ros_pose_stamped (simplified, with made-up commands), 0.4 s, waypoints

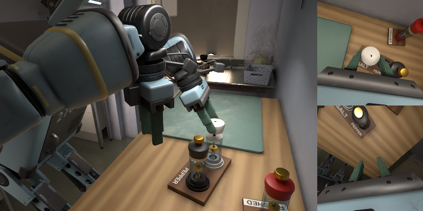R 472 -254 1040, 0 0 -100, 65 -76 0, 39. L 602 -77 975, 49 -9 -87, -17 -99 1, 51. Base. Camera 579 -619 1272, -22 89 -41, 98 21 -5
right_pose: {position: {x: 0.4719, y: -0.2536, z: 1.0400}, orientation: {x: 0.937, y: 0.349, z: 0.000, w: 0.001}}
right_gripper: {position: 0.0394}
left_pose: {position: {x: 0.6016, y: -0.0769, z: 0.9750}, orientation: {x: 0.962, y: -0.083, z: 0.257, w: 0.025}}
left_gripper: {position: 0.0505}
base: {forward: 0.0000, left: 0.0000, turn_left: 0.000}

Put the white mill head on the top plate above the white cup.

right_pose: {position: {x: 0.4719, y: -0.2536, z: 1.0399}, orientation: {x: 0.937, y: 0.349, z: 0.000, w: 0.001}}
left_pose: {position: {x: 0.6011, y: -0.0768, z: 0.9579}, orientation: {x: 0.962, y: -0.083, z: 0.258, w: 0.025}}
left_gripper: {position: 0.0472}
base: {forward: 0.0000, left: 0.0001, turn_left: 0.000}
